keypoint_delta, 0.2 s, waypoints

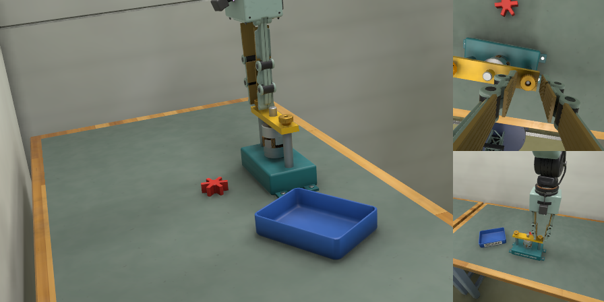R 37 350 1253, 1 100 0, -34 0 94, 42. Camera 510, -3 35 94, 100 10 0

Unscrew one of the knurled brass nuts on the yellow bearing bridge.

R500499500491501522508501477
